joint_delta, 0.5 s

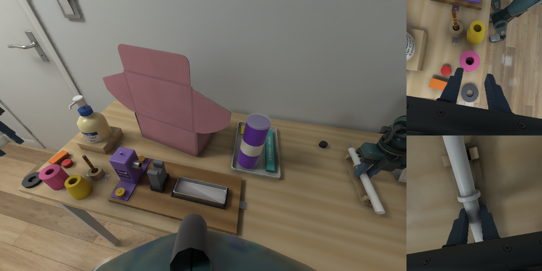R joints 80 75 -104 72 -85 67 14, 416 -562 30, -1 0 -100, -30 -95 1, 20. L joints 99 60 -114 42 127 -102 50, 458 513 182, -18 -45 -88, -93 36 1, 37. Torso joints 384. Base. Head -3 44. Camera 111 -4 535, 71 -3 -70, -5 -100 0

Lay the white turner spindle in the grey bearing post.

R558564536628470590489481 B500500500
